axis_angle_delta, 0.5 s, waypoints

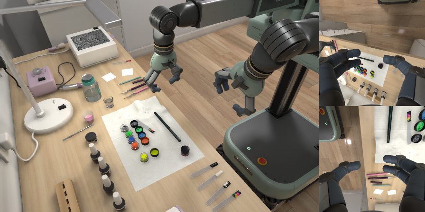R 673 -145 91, 1 -6 -100, 100 4 0, 44, tips 0 -31 130, 12 30 131, -12 30 131. L 590 78 159, 0 -41 -91, -2 91 -41, 44, tips 0 31 129, 12 -30 130, -12 -30 131. Camera 969 418 602, -31 -65 -69, -87 48 -6

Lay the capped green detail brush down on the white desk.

right position: -0.5 -0.4 0.3; rotation: -0.51 0.86 -0.11 0.3; gripper: 4.5; thumb: 0.0 0.0 0.0; index: 0.0 0.0 0.0; middle: 0.0 0.0 0.0
left position: 0.0 0.0 0.0; rotation: 0.05 -0.90 0.44 0.1; gripper: 4.4; index: 0.0 0.0 0.0; middle: 0.0 0.0 0.0
